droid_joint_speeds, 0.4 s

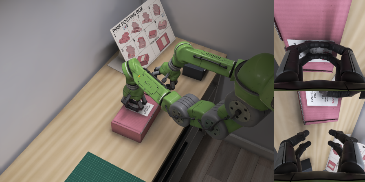R joints -32 16 55 21 24 -82 23, 609 135 139, 33 21 -92, 78 49 39, 52, tips 19 -35 146, 18 33 146, -18 33 146, -18 -34 147. L joints 10 25 23 47 40 -117 -119, 595 286 68, -1 -2 -100, 85 53 -2, 0, tips 18 5 128, 18 -4 129, -18 -5 129, -18 5 129. Torso joints 790. Base. Camera -278 784 1287, 58 -34 -74, -51 -86 0

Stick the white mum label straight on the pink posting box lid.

[0.15, 1.12, -0.98, -0.36, 0.12, -0.25, -0.05, 0.41, 0.000, -0.023, 0.000, 0.000, 0.025, 0.000, 0.000, 0.025, 0.000, 0.000, -0.025, 0.000, -0.06, -0.46, 0.36, 0.25, 0.13, -0.22, 0.19, 1.00, 0.000, 0.000, 0.000, 0.000, 0.000, 0.000, 0.000, 0.000, 0.000, 0.000, 0.000, 0.000, -0.007, 0.000, 0.000, 0.000]
